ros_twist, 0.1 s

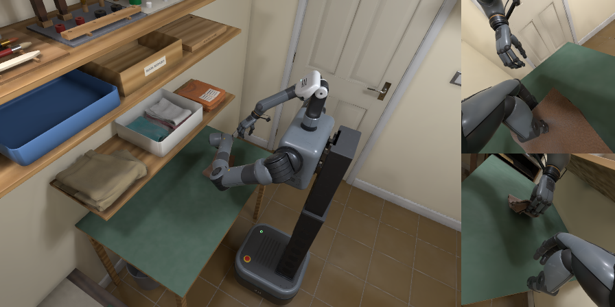R 459 -365 95, 1 -1 -100, 58 81 0, 36, tips 17 21 124, 26 73 125, 6 73 124, -15 73 121. L 488 -132 79, 0 7 -100, 2 100 7, 6, tips 17 -22 124, 23 -45 123, 6 -45 123, -13 -47 121. Base. Camera -58 998 1365, 29 -64 -71, -88 -47 7

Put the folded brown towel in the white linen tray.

right_twist: {linear: {x: 0.000, y: 0.000, z: 0.000}, angular: {x: 0.00, y: 0.00, z: 0.00}}
right_gripper: {position: 0.036}
right_thumb: {thumb_x: 0.000, thumb_y: 0.000, thumb_z: 0.000}
right_index: {index_x: 0.000, index_y: 0.000, index_z: 0.000}
right_middle: {middle_x: 0.000, middle_y: 0.000, middle_z: 0.000}
right_ring: {ring_x: 0.000, ring_y: 0.000, ring_z: 0.000}
left_twist: {linear: {x: -0.009, y: 0.039, z: 0.090}, angular: {x: -0.08, y: -0.03, z: 0.03}}
left_gripper: {position: 0.000}
left_thumb: {thumb_x: 0.000, thumb_y: 0.000, thumb_z: 0.000}
left_index: {index_x: 0.000, index_y: 0.000, index_z: 0.000}
left_middle: {middle_x: 0.000, middle_y: 0.000, middle_z: 0.000}
left_ring: {ring_x: 0.000, ring_y: 0.000, ring_z: 0.000}
cmd_vel: {linear: {x: 0.000, y: 0.000}, angular: {z: 0.00}}
